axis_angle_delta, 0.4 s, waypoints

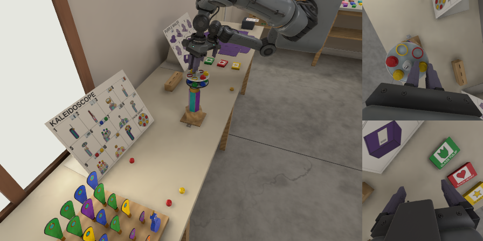R 479 -204 93, 16 -10 -98, -56 -83 -1, 94. L 420 261 256, 9 16 -98, 86 -51 0, 20. Base. Camera 106 1159 778, 29 -68 -67, -92 -38 -1

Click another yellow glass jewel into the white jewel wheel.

right position: 0.0 0.0 0.0
left position: -0.1 0.2 -0.9; gripper: 0.0
base: 0.0 0.0 0.0
